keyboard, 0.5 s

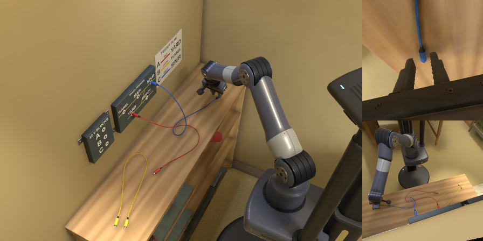R 183 1192 1316, 21 92 33, -83 -1 56, 28. Base. Camera 1235, 0 73 69, 100 0 0

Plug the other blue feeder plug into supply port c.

> d8 f24 w10
